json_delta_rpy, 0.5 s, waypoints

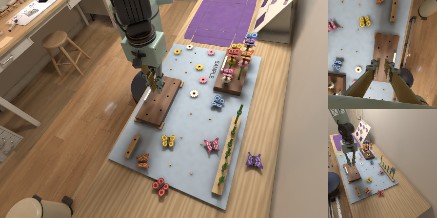R 620 194 956, 0 0 -100, -33 -94 0, 19. Base. Camera 1092 349 1531, -53 -17 -83, -7 99 -15

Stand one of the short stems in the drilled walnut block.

{"arm": {"position": {"x": 94.8, "y": 174.5, "z": 22.3}, "rotation": {"roll": 0.3, "pitch": 0.2, "yaw": 0.0}}, "base": {"forward": -0.1, "left": 0.0, "turn_left": 0.0}}
